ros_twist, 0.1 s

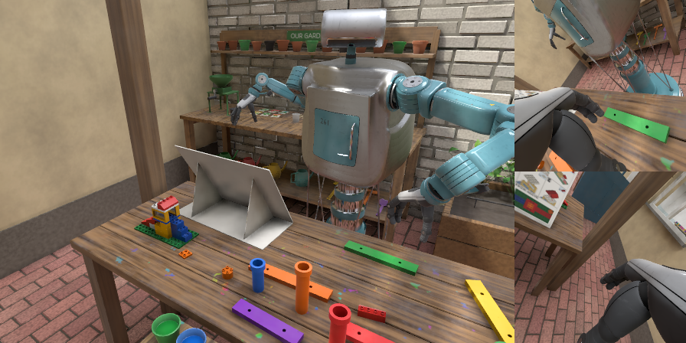R 98 -581 218, 0 -1 -100, 97 -26 0, 96, tips 15 -12 123, 21 106 124, 4 106 125. L 371 419 177, -1 -1 -100, 30 95 -1, 76, tips 15 -1 124, 24 -92 125, 6 -92 125. Base. Camera 1130 716 654, -60 -70 -40, -76 66 -2

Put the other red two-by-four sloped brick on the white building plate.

right_twist: {linear: {x: 0.000, y: 0.000, z: 0.000}, angular: {x: 0.00, y: 0.00, z: 0.00}}
right_gripper: {position: 0.096}
right_thumb: {thumb_x: 0.000, thumb_y: 0.000, thumb_z: 0.000}
right_index: {index_x: 0.000, index_y: 0.000, index_z: 0.000}
right_middle: {middle_x: 0.000, middle_y: 0.000, middle_z: 0.000}
left_twist: {linear: {x: 0.162, y: 0.011, z: -0.078}, angular: {x: -0.02, y: 0.02, z: 0.79}}
left_gripper: {position: 0.076}
left_thumb: {thumb_x: 0.000, thumb_y: 0.000, thumb_z: 0.000}
left_index: {index_x: 0.000, index_y: 0.000, index_z: 0.000}
left_middle: {middle_x: 0.000, middle_y: 0.000, middle_z: 0.000}
cmd_vel: {linear: {x: 0.000, y: 0.000}, angular: {z: 0.00}}
